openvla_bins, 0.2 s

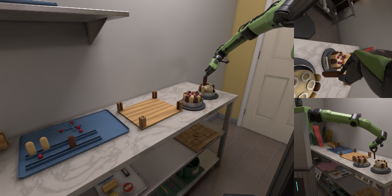R 464 -175 1180, -51 69 52, -36 38 -85, 0, tips 15 38 124, 16 59 125, 7 44 63, -10 42 56. Base. Camera 1323, -3 -92 -39

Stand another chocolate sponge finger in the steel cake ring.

135 131 125 121 130 131 1 128 128 128 128 128 128 128 128 128 128 128 128 128 128 128
